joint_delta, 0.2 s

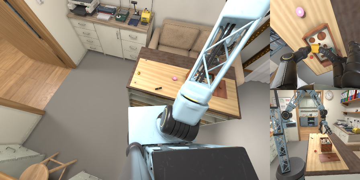R joints 22 35 -24 114 20 34 -6, 511 -400 222, -1 -4 -100, 61 -79 3, 22, tips 0 -24 176, 30 111 167, 0 21 178, -30 112 167. Torso joints 662. Camera 2 201 951, 43 -2 -90, -5 -100 0

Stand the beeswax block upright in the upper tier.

R492523435479546517649485t500504499i500501499m500495498r500505496
